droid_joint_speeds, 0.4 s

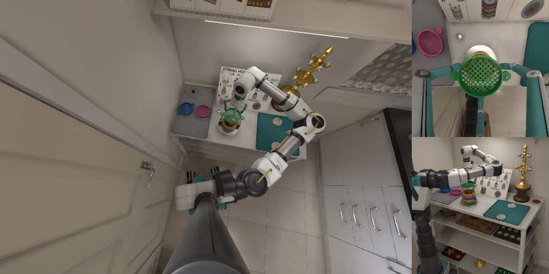R joints 97 63 -83 107 -85 100 7, 456 -264 199, 0 0 -100, -78 -62 0, 104, tips 0 -58 199, 50 30 200, -52 31 200. Torso joints 377. Base. Camera 50 -18 1014, 33 -5 -94, -17 -99 0

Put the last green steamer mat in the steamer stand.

[-0.18, 0.03, -0.06, 0.05, -0.14, -0.19, 0.00, 0.49, 0.000, 0.000, 0.000, 0.000, 0.000, 0.000, 0.000, 0.000, 0.000, 0.000, 0.000, 0.000, 0.000]
